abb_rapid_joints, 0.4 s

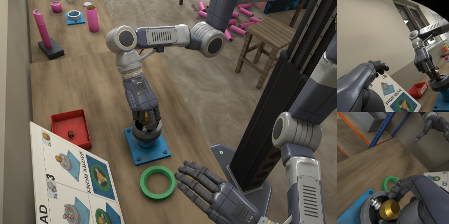R joints -23 25 13 77 32 -100 -86, 428 -5 137, 0 0 -100, -22 97 0, 42, tips 15 18 124, 24 75 125, 6 75 125, -10 40 66, -21 39 59. L joints 41 12 17 75 80 -115 -87, 388 281 205, 32 -69 -65, -44 51 -74, 96, tips 15 26 114, 21 -121 115, 4 -121 116, -13 -121 112, -29 -118 92. Torso joints 727. Base. Camera 578 496 761, -26 -61 -75, -94 33 6
T_ROB_R: MoveAbsJ [-23.1,24.9,13.0,76.9,32.1,-100.2,-85.5], vmax, fine, tool0;
T_ROB_R: g_MoveTo 41.8;
T_ROB_R: Set_thumb [15.0,18.2,124.2];
T_ROB_R: Set_index [24.0,74.9,125.2];
T_ROB_R: Set_middle [6.4,75.2,125.2];
T_ROB_R: Set_ring [-10.1,39.9,65.8];
T_ROB_R: Set_little [-21.1,38.9,59.3];
T_ROB_L: MoveAbsJ [40.6,12.4,16.6,75.2,80.3,-115.0,-87.3], vmax, fine, tool0;
T_ROB_L: g_MoveTo 96.0;
T_ROB_L: Set_thumb [14.9,26.1,114.5];
T_ROB_L: Set_index [21.1,-120.8,115.0];
T_ROB_L: Set_middle [4.1,-121.1,116.2];
T_ROB_L: Set_ring [-12.8,-121.2,112.3];
T_ROB_L: Set_little [-28.6,-117.5,91.7];
Set_torso [727.5];
Set_base [0.0,0.0,0.0];

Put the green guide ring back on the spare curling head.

T_ROB_R: MoveAbsJ [-19.3,38.4,1.8,56.7,31.6,-114.4,-116.8], vmax, fine, tool0;
T_ROB_R: g_MoveTo 41.9;
T_ROB_R: Set_thumb [14.3,18.0,124.2];
T_ROB_R: Set_index [24.4,74.5,125.2];
T_ROB_R: Set_middle [6.4,75.3,125.2];
T_ROB_R: Set_ring [-10.1,39.7,66.1];
T_ROB_R: Set_little [-20.8,39.0,58.5];
T_ROB_L: MoveAbsJ [40.6,12.4,16.6,75.3,80.4,-115.1,-87.2], vmax, fine, tool0;
T_ROB_L: Set_thumb [15.1,27.0,113.9];
T_ROB_L: Set_index [21.6,-121.1,114.6];
T_ROB_L: Set_middle [4.1,-121.2,116.2];
T_ROB_L: Set_ring [-12.8,-121.3,112.3];
T_ROB_L: Set_little [-28.6,-118.0,92.2];
Set_base [0.1,0.0,0.0];
